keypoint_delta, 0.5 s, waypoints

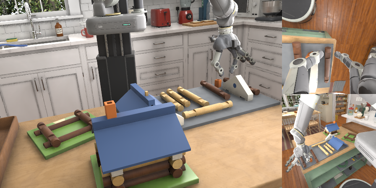R 379 337 1093, 9 100 4, 93 -10 35, 34, tips 0 -30 176, 30 124 157, 0 28 178, -30 125 157. Base. Camera 410, -3 36 93, 100 7 0

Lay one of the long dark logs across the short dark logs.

R501534500496501498505500501t500500500i500500500m500500500r500500500 B500500500
